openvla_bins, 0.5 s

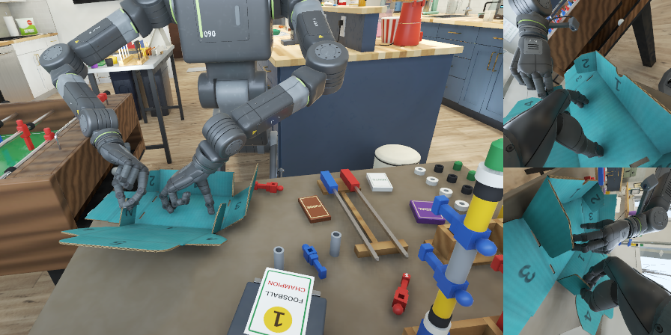R -282 81 672, -7 94 -32, 99 2 -16, 0, tips 17 42 122, 23 54 124, 7 54 123, -10 43 56, -22 41 51. L -147 99 735, 5 90 43, 98 4 -18, 86, tips 14 3 125, 24 -99 125, 7 -98 124, -10 -40 65, -21 -39 59. Base. Camera 450, -5 -87 -48

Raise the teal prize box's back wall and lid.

131 118 153 116 127 129 0 128 128 128 128 128 128 128 128 128 128 128 128 128 128 128 128 128 128 128 128 128 227 128 128 128 128 128 128 128 128 128 128 128 128 128 128 128 128 128 128
